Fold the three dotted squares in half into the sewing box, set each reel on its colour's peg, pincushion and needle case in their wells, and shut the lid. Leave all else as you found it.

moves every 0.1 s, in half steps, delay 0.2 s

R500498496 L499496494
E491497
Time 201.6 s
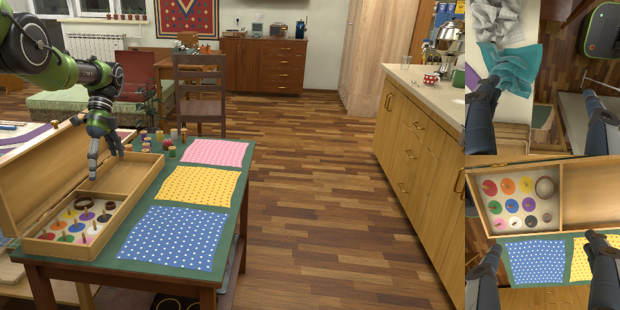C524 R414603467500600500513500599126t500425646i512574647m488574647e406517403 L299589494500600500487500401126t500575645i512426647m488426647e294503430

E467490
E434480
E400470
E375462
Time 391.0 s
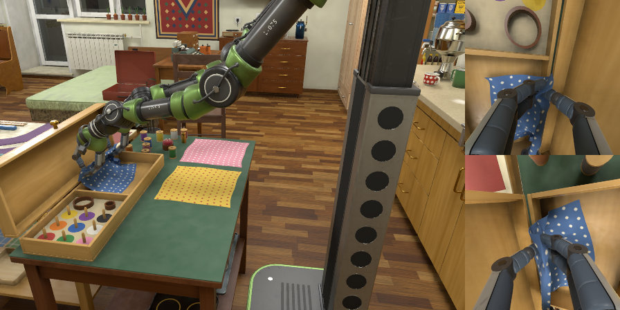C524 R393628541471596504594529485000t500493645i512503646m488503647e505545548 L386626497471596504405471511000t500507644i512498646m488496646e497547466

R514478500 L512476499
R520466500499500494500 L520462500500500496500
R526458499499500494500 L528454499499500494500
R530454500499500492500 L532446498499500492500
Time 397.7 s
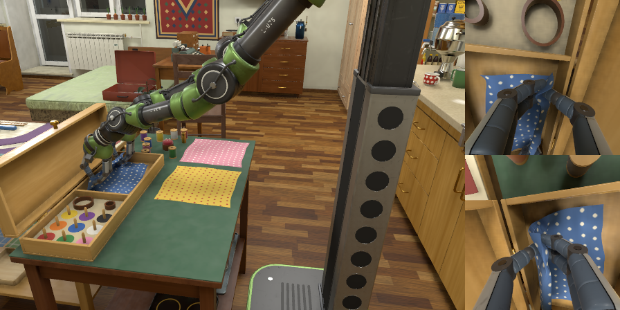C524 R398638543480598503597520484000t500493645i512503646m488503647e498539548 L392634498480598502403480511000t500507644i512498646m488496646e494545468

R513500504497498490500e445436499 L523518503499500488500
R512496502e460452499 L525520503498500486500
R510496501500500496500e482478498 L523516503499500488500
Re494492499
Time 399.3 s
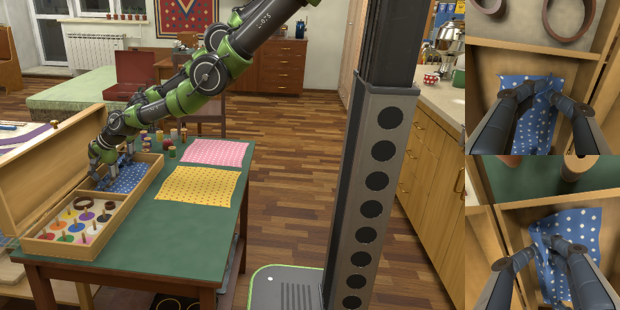C524 R399639543487599501598513484000t500493645i512503646m488503647e492532548 L397639499491600501401491511000t500507644i512498646m488496646e490541470

Rt500474502i500527501m500526501 Lt500526503i500472502m500473501
R508494501t500478502m500523501 L506494499
R508492501t500491500i500512500m500511500 L506494499t500509500i500490500m500489500
Rt500498500i500503500 L508494499t500502500m500497500
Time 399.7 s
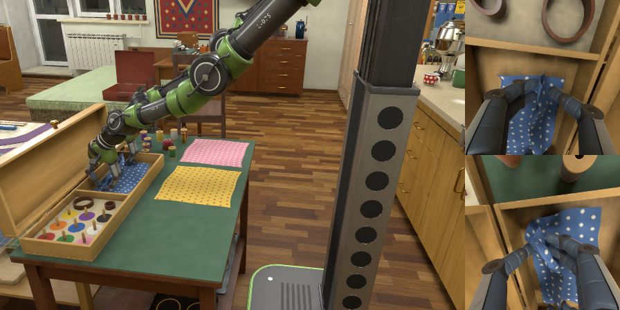C524 R399638543487599501598513484033t500473646i512523646m488524647e495536548 L397639499491600501401491511034t500527645i512475647m488476647e491542470

R510494501
R510494499 L508496499
Rm500499500 L508496499
R510494499
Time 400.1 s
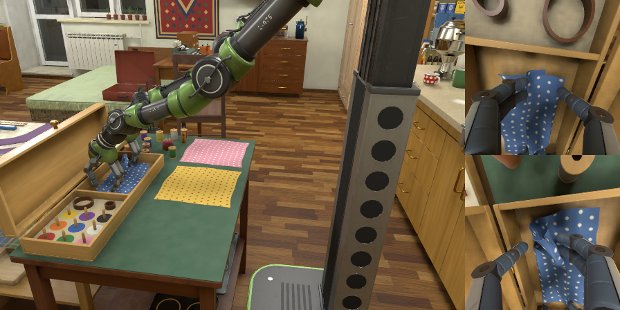C524 R400638543487599501598513484045t500468646i512530646m488530647e498539549 L398638499491600501401491511045t500532645i512470646m488470647e492543470

R508492499 L506494497
R510492501 L508494497
R510492501 L508492497
R508488501 L508488499
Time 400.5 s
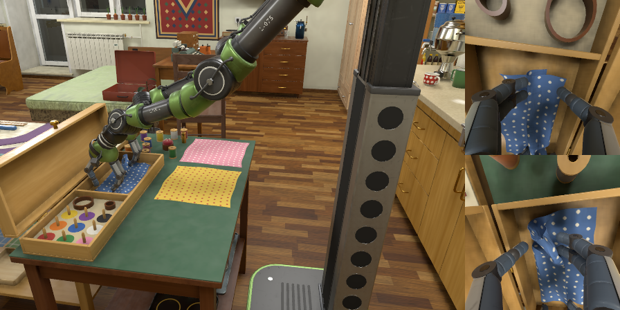C524 R401638543487599501598513484044t500469646i512530646m488530647e501542549 L398638499491600501401491511045t500532645i512470646m488470647e494544469

R506484499 L506484499
R506476499 L506476499
R506468499 L506470499
R508462501 L508464499
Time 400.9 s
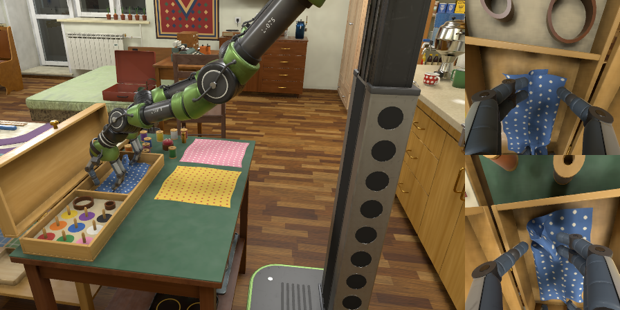C524 R402636543487599501598513484044t500469646i512530646m488530647e504545549 L399637499491600501401491511045t500532645i512470646m488470647e496547468

R510460501i500501500m500501500 L508458499
R512456502 L510456497
R513454506t500499500i500502500m500502500 L509454495t500501500i500499500m500499500
R518450512i500501500m500501500 L511452493
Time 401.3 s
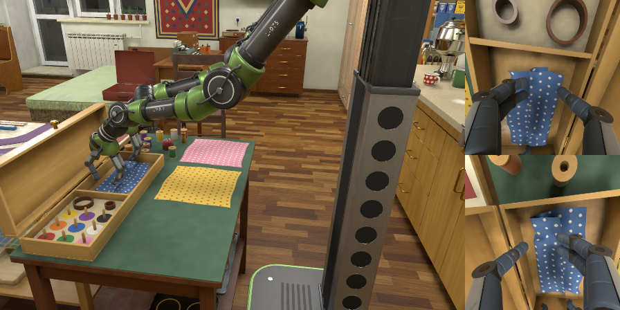C524 R402631543487599501598513484044t500469646i512530646m488530647e508548550 L400632499491600501401491511045t500532645i512470646m488470647e499549467

R520448516t500498500i500502500m500502500 L511448491t500502500i500498500m500498500
R523448519 L513448490
R523450521t500498500i500502500m500502500 L511448489t500502500m500498500
R521456520 L511456491
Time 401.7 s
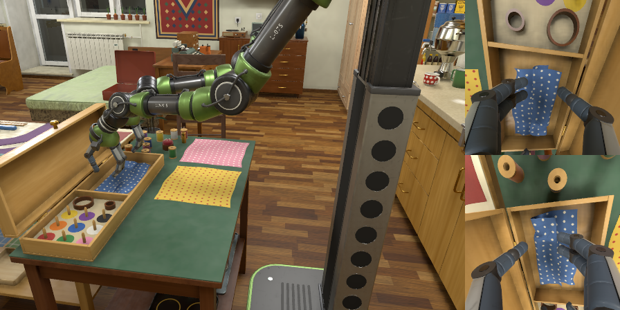C524 R405622545487599501598513484047t500467646i512532646m488531647e516553551 L401623497491600501401490511047t500533645i512468646m488469647e505553465

R518464516 L509464491
R511476511 L505478495
L503488496
hold
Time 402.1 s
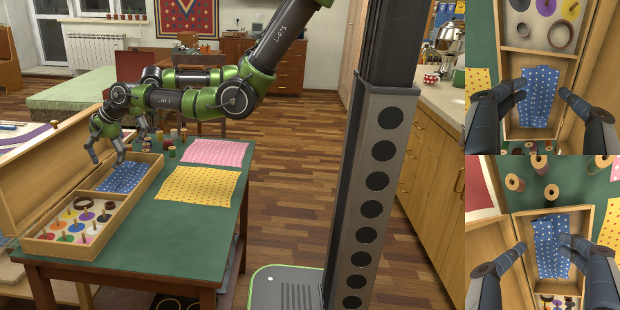C524 R408615548487599501598514484050t500466646i512533646m488533647e519555553 L403616496490600501401490511049t500534645i512468646m488467647e507554464

hold
L502498500
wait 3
R498500498 L500500502
hold
hold
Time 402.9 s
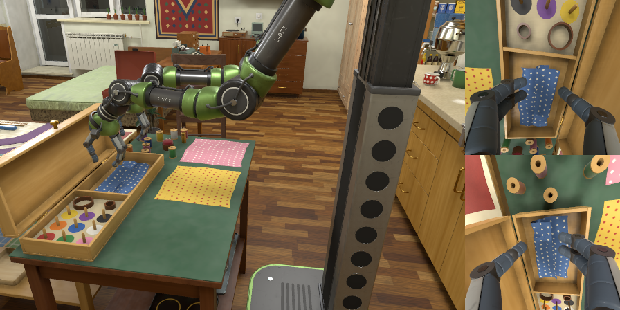C524 R409614549487599501598513484050t500466645i512533646m488533647e519555553 L403615496491600501401491511049t500534645i512468646m488467647e507554464

hold
hold
R508508497500498498500t500502500i500498500m500498500 L506506501t500498500i500501500m500502500
R514520496500498496500t500506499i500496500m500496500 L511516505500502498500t500495499i500504499m500504499
R520532496499498492500t500503500i500497500m500497500 L517530510499502494500t500497500i500503500m500503500
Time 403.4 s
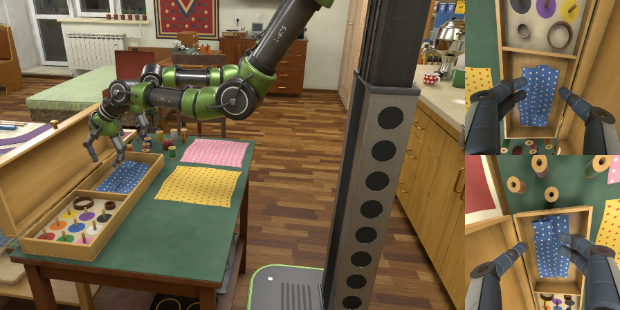C524 R408614548487599501598513484050t500466645i512533646m488533647e519555553 L403615496491600501401491511049t500534645i512468646m488467647e507554464

R522538495499498490500t500505499i500496499m500496499 L522536513499502492500t500494499i500504500m500505500
R523544493499498490500t500515496i500488497m500488497 L524542515499502492500t500485496i500512498m500512498
R525548493499498490500t500504500i500496500m500495500 L526546515499502492500t500496500i500504500m500504500
R527550493499498490500t500502501i500497501m500497501 L526548515499502492500t500498502i500504501m500504501
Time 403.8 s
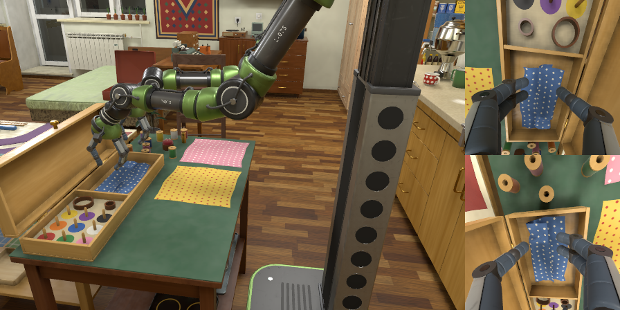C524 R411620548491600501598509485041t500471645i512529646m488529646e519555553 L405620497494600501401494512040t500529645i512471646m488472646e507554465

R526550495499496490500t500500503i500499502m500498502 L524548513t500500502i500502501m500502501
R522548495499498490500t500502501i500497501 L519546510499500494500i500503501m500504501
R518546496t500504500i500496500m500495500 L515544508t500495500i500504500m500505500
R512542497500500496500t500504500i500495500m500495500 L511542505t500498500i500502500m500502500
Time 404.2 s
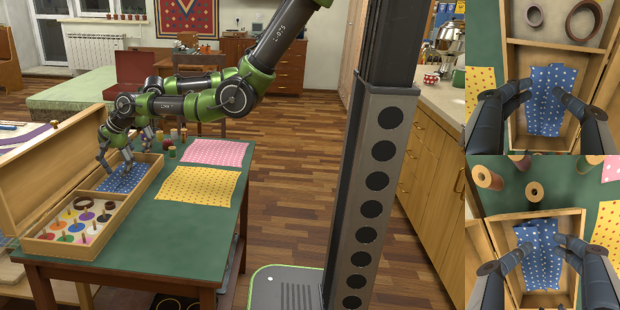C524 R415629547497600500599503487029t500477646i512524646m488523647e518555552 L409629500498600500401498513028t500523645i512477646m488478647e506553466

R508542499t500506498i500496499m500496499 L508542503500502498500t500492497i500506498m500507498
R506538499t500515494i500489496m500489496 L506540501t500497500i500503500m500503500
R506538499t500502500i500499500m500498500 L506536501t500494499i500504499m500505499
R504532500t500505499i500495499m500495499 L504530500t500487495i500510497m500511496
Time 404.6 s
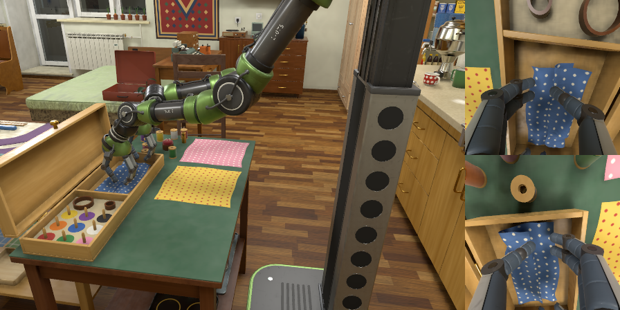C524 R417636546500600500599500487019t500483645i512519646m488518646e516553552 L411636501500600500401500513018t500517644i512482646m488483646e504552467

R504524500t500493503i500503502m500504502 L504522500t500501500i500499500m500500501
R502512500t500495502 L502512500t500505502i500498501m500496501
R500506500t500492502i500504501m500505501 L502506500t500511504i500493503m500491503
R498500500500500500500i500503501 L498502500i500496501m500494501
